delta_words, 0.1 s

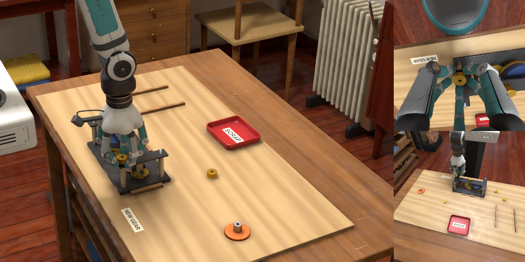R -166 880 1293, 0 100 0, 59 0 81, 34, tips 0 -25 146, 23 -7 147, 15 20 146, -15 20 147, -24 -8 147. Base. Camera 1748, 1 53 85, 100 -1 0

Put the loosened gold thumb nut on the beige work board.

R left 1 away 1 cw 26 close 1t500500500i500500500m499500500r499500500l500500500 B500500500
